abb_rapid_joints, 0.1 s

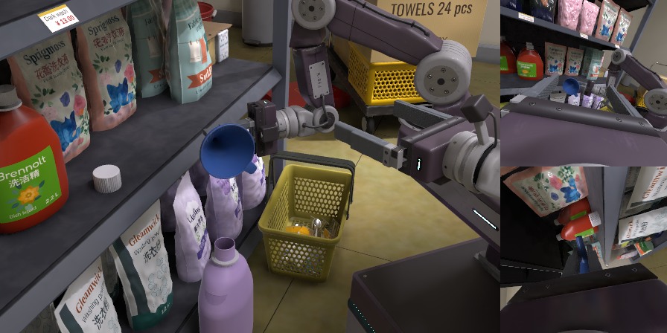R joints 42 60 132 135 99 89, 503 -338 584, 100 4 0, -1 14 -99, 17. L joints 24 14 134 80 91 32, 369 43 783, 26 -96 -7, -97 -26 1, 110. Torso joints 259. Camera 799 667 1154, -31 -80 -52, -93 36 0
T_ROB_R: MoveAbsJ [41.6,60.5,132.0,135.2,98.8,89.4], vmax, fine, tool0;
T_ROB_R: g_MoveTo 17.2;
T_ROB_L: MoveAbsJ [24.0,13.9,133.6,80.1,91.4,32.4], vmax, fine, tool0;
T_ROB_L: g_MoveTo 110.0;
Set_torso [259.4];

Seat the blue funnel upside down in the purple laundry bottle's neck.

T_ROB_R: MoveAbsJ [40.3,65.0,131.0,136.1,101.3,96.5], vmax, fine, tool0;
T_ROB_R: g_MoveTo 1.0;
T_ROB_L: MoveAbsJ [24.0,14.0,133.6,80.1,91.4,32.4], vmax, fine, tool0;
